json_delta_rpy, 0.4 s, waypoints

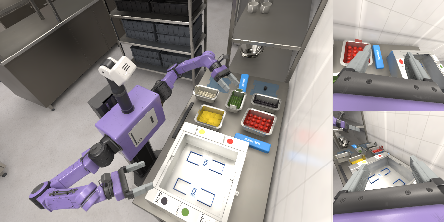R 364 -214 381, 50 85 -16, 86 -48 19, 94. L 421 427 324, 88 -30 -36, -21 -94 26, 78. Base. Camera 669 -314 1072, -47 44 -77, 79 59 -15

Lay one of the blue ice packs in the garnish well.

{"right": {"position": {"x": 0.0, "y": 0.1, "z": 0.0}}, "left": {"position": {"x": -4.2, "y": 92.1, "z": -57.6}, "rotation": {"roll": 5.0, "pitch": 4.5, "yaw": 28.8}}}
